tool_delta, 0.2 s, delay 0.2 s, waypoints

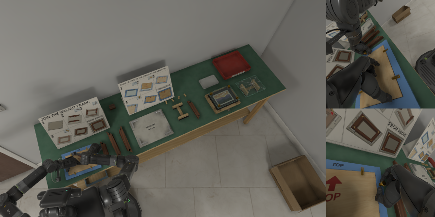R -485 1698 510, 1 100 0, 18 0 98, 6, tips 17 30 107, 19 59 107, 6 44 64, -9 42 57, -22 41 51. L -614 1684 387, 0 100 0, -88 0 -48, 68, tips 16 10 123, 15 -102 124, 6 -44 74, -10 -40 66, -21 -39 60. Base. Camera 1709, 1 89 46, 100 -1 0

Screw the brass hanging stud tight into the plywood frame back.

R500502498500500443503t501498500i499506501m500499510r500499509l501498507 L500506514497501498485t503498500i499511503m500500500r500500500l499500501 B500501500
